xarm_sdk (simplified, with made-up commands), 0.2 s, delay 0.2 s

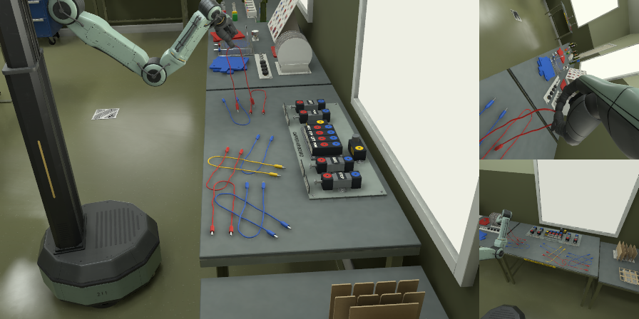R 726 22 267, 51 1 -86, 10 99 8, 0, tips 24 47 130, 28 62 131, 8 54 76, -14 52 67. Base. Camera 300 -1978 906, 18 84 -51, 97 -23 -4
arm.set_servo_cartesian([726.3, 22.3, 266.8, 175.0, 30.4, 171.5])
arm.set_gripper_position(0)
arm.move_thumb(24.2, 47.1, 129.6)
arm.move_index(28.2, 62.2, 131.0)
arm.move_middle(7.9, 54.0, 75.9)
arm.move_ring(-13.6, 51.6, 67.3)
base.move(0.0, 0.0, 0.0)

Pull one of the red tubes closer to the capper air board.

arm.set_servo_cartesian([728.1, 25.4, 313.8, 174.0, 34.0, 171.4])
arm.move_thumb(23.1, 53.2, 126.7)
arm.move_index(26.4, 56.9, 127.6)
arm.move_middle(7.9, 53.9, 76.1)
arm.move_ring(-13.5, 50.8, 67.9)
